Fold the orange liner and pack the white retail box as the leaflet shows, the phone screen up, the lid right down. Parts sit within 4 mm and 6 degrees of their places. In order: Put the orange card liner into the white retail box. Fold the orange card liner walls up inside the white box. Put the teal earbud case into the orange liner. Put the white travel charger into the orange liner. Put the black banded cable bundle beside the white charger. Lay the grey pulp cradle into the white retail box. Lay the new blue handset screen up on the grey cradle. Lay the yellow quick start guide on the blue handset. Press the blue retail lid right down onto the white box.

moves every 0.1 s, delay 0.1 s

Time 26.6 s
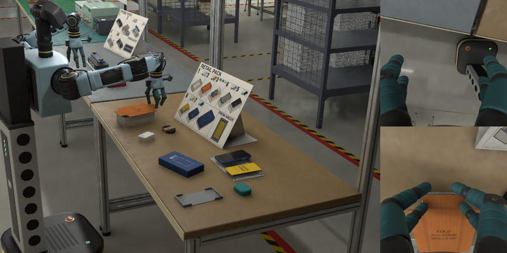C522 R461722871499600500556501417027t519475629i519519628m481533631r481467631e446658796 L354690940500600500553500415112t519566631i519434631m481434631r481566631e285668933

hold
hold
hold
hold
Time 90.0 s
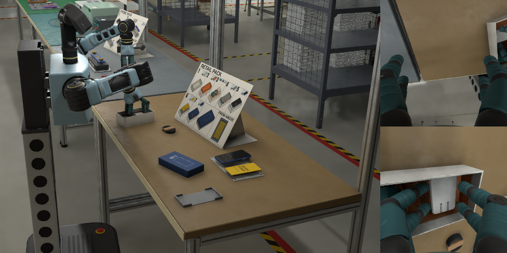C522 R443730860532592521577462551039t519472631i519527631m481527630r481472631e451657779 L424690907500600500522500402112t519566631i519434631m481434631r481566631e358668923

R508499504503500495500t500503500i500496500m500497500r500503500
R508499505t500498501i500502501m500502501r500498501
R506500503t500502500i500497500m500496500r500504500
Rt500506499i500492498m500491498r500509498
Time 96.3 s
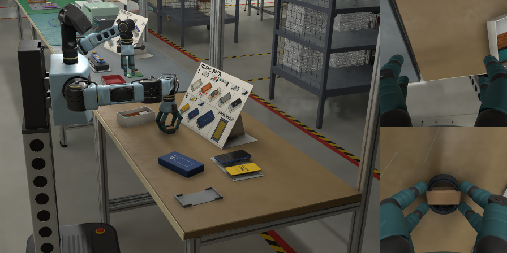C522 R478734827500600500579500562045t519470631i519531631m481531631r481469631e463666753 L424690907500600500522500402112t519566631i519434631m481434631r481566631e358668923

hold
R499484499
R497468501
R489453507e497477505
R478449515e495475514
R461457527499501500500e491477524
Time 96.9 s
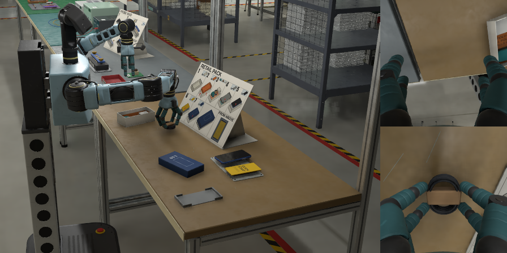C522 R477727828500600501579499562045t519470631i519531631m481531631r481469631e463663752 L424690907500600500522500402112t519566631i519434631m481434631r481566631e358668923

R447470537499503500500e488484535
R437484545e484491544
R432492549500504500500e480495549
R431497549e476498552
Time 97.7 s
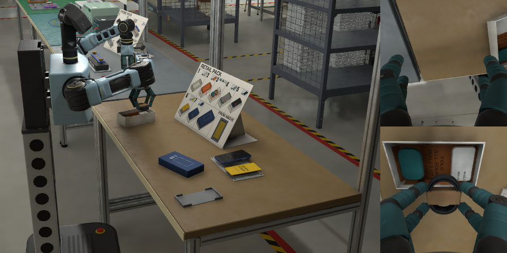C522 R444716853501600499582500557045t519470631i519531631m481531631r481469631e452656777 L424690907500600500522500402112t519566631i519434631m481434631r481566631e358668923

hold
hold
hold
hold
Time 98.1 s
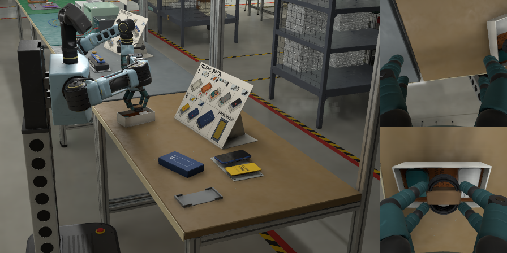C522 R438719857500600500583500556045t519470631i519531631m481531631r481469631e449658781 L424690907500600500522500402112t519566631i519434631m481434631r481566631e358668923

R499508499501500499500
R499516498502500499500
R499521498
R499521498
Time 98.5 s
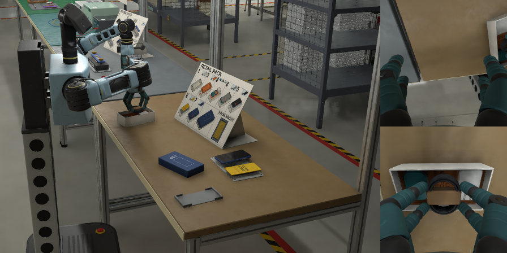C522 R438723857501600501583499556045t519470631i519531631m481531631r481469631e450660781 L424690907500600500522500402112t519566631i519434631m481434631r481566631e358668923

R499518499
R499514499
R499509499
hold
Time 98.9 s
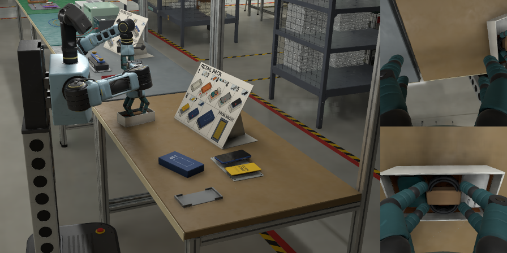C522 R438728857501600501583499556045t519470631i519531631m481531631r481469631e450662781 L424690907500600500522500402112t519566631i519434631m481434631r481566631e358668923

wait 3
Rt500503499i500495499m500495499r500505499
Rt500499500i500499500m500499500r500499500
Rt500498500i500502500m500502500r500498500
Rt500496500i500504500m500504500r500496500
Rt500494500i500507500m500506500r500494500
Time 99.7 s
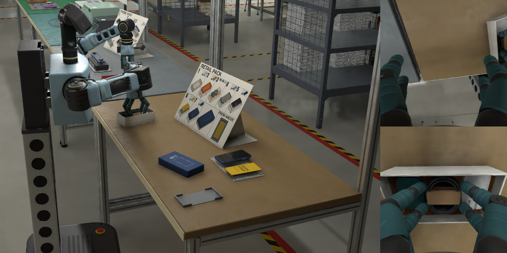C522 R438729857501600501583499556050t519467631i519533631m481533631r481467631e450663781 L424690907500600500522500402112t519566631i519434631m481434631r481566631e358668923

Ri500505500r500495500
Rm500503500r500497500
hold
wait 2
R499484498
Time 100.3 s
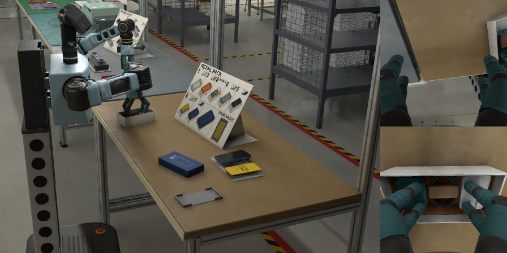C522 R438728857501600501583499556059t519462631i519537631m481537631r481462631e450663781 L424690907500600500522500402112t519566631i519434631m481434631r481566631e358668923

R501470495500502500500t500499500i500501500m500501500r500499500e501484495
R508463480500510500500e510479480
R516468461500520500500t500498500i500503500m500503500r500498500e519478463
R524479442500529501500m500502500r500498500e526481446
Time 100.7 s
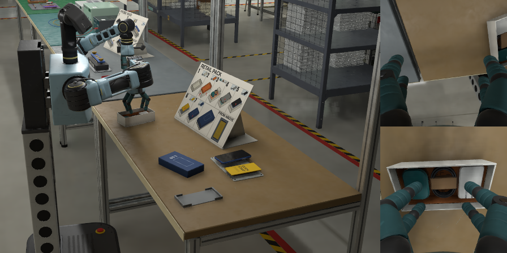C522 R439721855501600502585498552060t519462631i519538631m481538631r481462631e451659779 L424690907500600500522500402112t519566631i519434631m481434631r481566631e358668923

R530489429500536501500t500497500i500503500m500503500r500497500
R532495423499539501500
R533498420499541501500t500497500i500503500m500503500r500497500
R532499419499541501500e511493422
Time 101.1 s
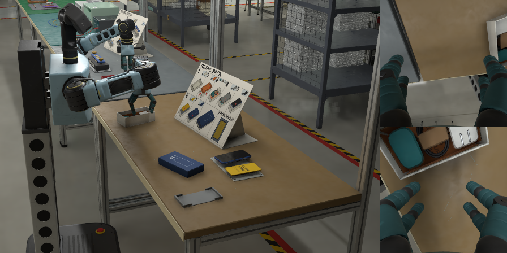C522 R450717831501600502599498513067t519458631i519541631m481541631r481459631e461653754 L424690907500600500522500402112t519566631i519434631m481434631r481566631e358668923

R532500419499542501500t500497500i500503500m500503500r500497500e504494421
R532500418499542501500t500498500e497497421
R532500418499542501500t500497500i500503500m500503500r500497500e490499422
R532500418499542501500e483501423
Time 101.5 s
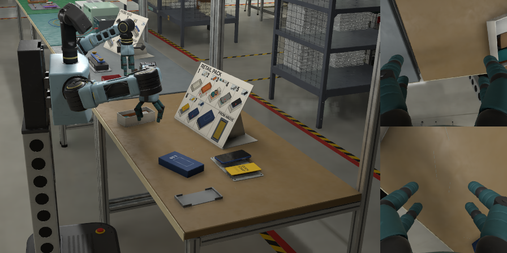C522 R460716806501600502595499469072t519455631i519544631m481544631r481456631e461652729 L424690907500600500522500402112t519566631i519434631m481434631r481566631e357668923

R531501418499542501500t500498500i500503500m500503500r500497500
R531501418499542501500
R531501418499543501500t500497500i500503500m500503500r500497500
R532500419499543501500t500498500
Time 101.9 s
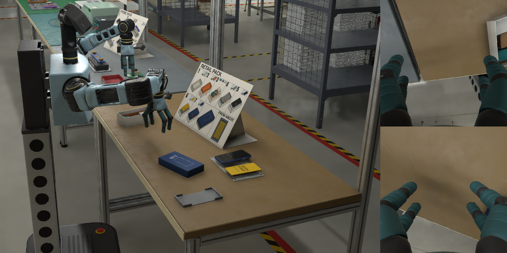C522 R470717782501600502572500431077t519453631i519547631m481546631r481454631e453654706 L424690907500600500522500402112t519566631i519434631m481434631r481566631e357669923

R532500418499543501500t500497500i500503500m500503500r500497500e463512448
R533500419499542501500e463512455
R532501418499542500500t500497500i500503500m500503500r500497500e463512461
R532501418499542500500r500497500
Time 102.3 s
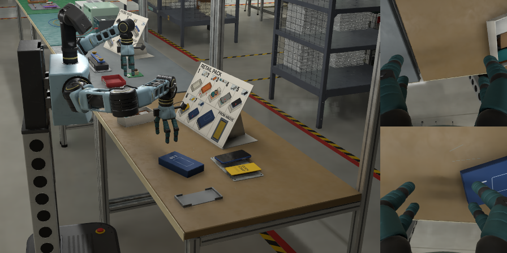C522 R479716760501600502540501408083t519451631i519549631m481549631r481451631e444657693 L424690906500600500522500402112t519566631i519434631m481434631r481566631e357668923

R532501418499543500500t500497500i500503500m500503500r500497500
R531500418499543501500
R531500418499542501500t500498500i500503500m500503500r500497500
R530501417498542501500
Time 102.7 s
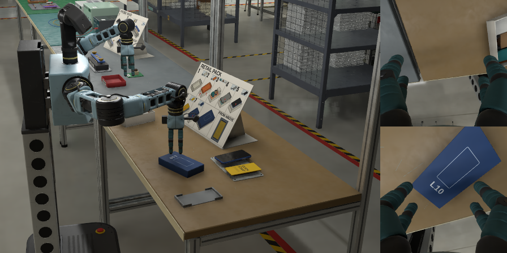C522 R489716735501600502496502400088t519447631i519552631m481552631r481448631e433661684 L424690906500600500522500402112t519566631i519434631m481434631r481566631e357668923

R529501417498542500500t500497500i500503500m500503500r500497500
R527501416498542500500t500498500
R527500416499542500500t500497500i500503500m500503500r500497500
R526500416499542500500e500499501
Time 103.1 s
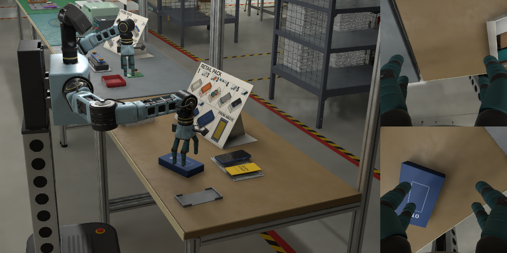C522 R500717707500600501448501414094t519445631i519555631m481555631r481445631e428664680 L424690906500600500522500402112t519566631i519434631m481434631r481566631e357668923

R525501417499542500500t500497500i500503500m500503500r500497500e507495505
R522504422498541500500
R519509430498538500500t500499500
R513519446498528499500
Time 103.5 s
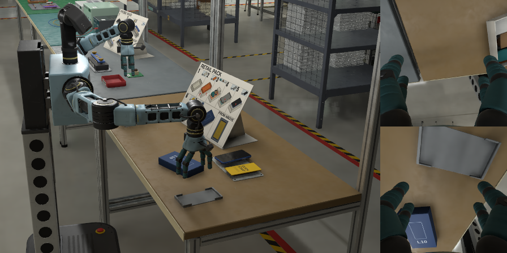C522 R507717686499600502420500440100t519442631i519558631m481557631r481443631e430663681 L424690906500600500522500402112t519566631i519434631m481434631r481566631e357668923

R509528463498517499500
R504533479
R502533489
R500525495
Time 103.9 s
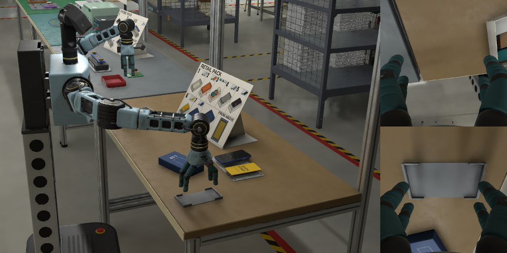C522 R510727674499600501410500457100t519442631i519558631m481558631r481442631e434665684 L424690906500600500522500402112t519566631i519434631m481434631r481566631e358668923

hold
hold
hold
hold
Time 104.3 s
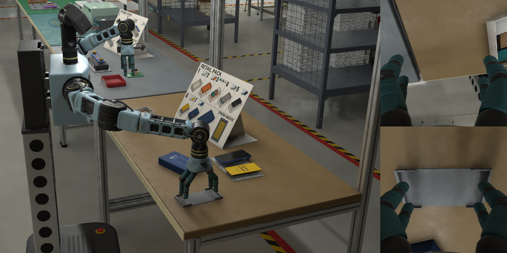C522 R510730673500600500410500457100t519442631i519558631m481558631r481442631e434666684 L424690906500600500522500402112t519566631i519434631m481434631r481566631e358668923

hold
hold
hold
R499499502
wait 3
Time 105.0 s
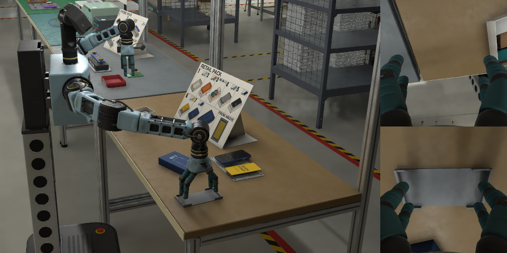C522 R510731674500600500410500457100t519442631i519558631m481558631r481442631e434666684 L424690906500600500522500402112t519566631i519434631m481434631r481566631e358668923

hold
R499501500
R499503500
R499505500
R499506500
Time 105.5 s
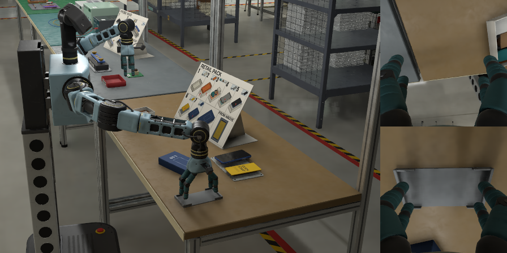C522 R510731674500600500410500457100t519442631i519558631m481558631r481442631e434666684 L424690906500600500522500402112t519566631i519434631m481434631r481566631e358668923

R499507500
R499507500
R499507500
R499507500
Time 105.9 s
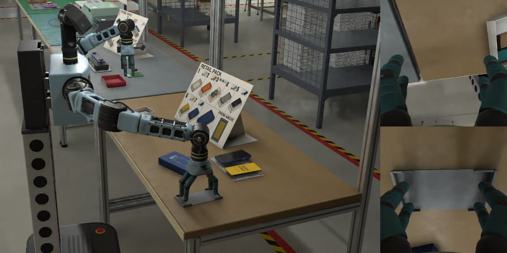C522 R510733674500600500410500457100t519442631i519558631m481558631r481442631e435666684 L424690906500600500522500402112t519566631i519434631m481434631r481566631e358668923

R499506500
hold
hold
hold
